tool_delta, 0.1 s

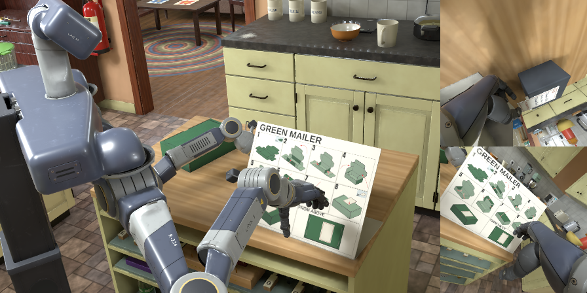R 115 731 1017, 14 98 17, 64 -22 74, 88, tips 15 -5 124, 21 98 125, 4 98 125, -12 99 121, -28 99 105. L 163 812 1385, 94 1 -35, 1 -100 1, 10, tips 15 -29 125, 15 -64 125, 6 -44 75, -10 -40 66, -21 -39 59. Base. Camera 885, -4 46 89, 100 9 0

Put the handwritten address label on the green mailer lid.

R500500500500500500499t499500501i500499500m500500500l500500500 L501500517500500500501t500500500i500500500m500500500r500500500l500501500 B500500500
